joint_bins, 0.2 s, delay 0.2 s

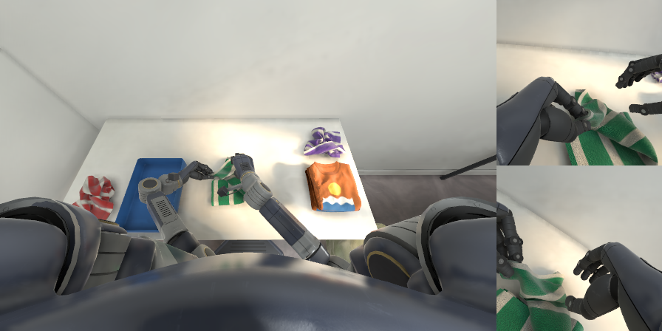R joints -16 -7 -28 99 -34 -39 49, 419 56 118, 32 26 -91, 91 16 37, 35, tips 15 22 125, 21 72 126, 4 71 125, -13 71 122, -28 74 109. L joints 84 -13 -43 92 51 -83 -32, 397 161 94, 0 -77 -64, -100 0 0, 0, tips 17 -37 125, 21 -51 126, 9 -53 127, -13 -47 122, -27 -49 110. Torso joints 704. Base. Head 0 62. Camera 96 0 746, 47 0 -88, 0 -100 0

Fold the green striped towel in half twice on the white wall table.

132 140 139 126 179 110 69 93 128 128 128 128 128 128 128 128 128 128 128 128 128 128 128 128 128 128 128 128 128 128 2 128 128 128 128 128 128 128 128 128 128 128 128 128 128 128 128 128 128 128 128 128
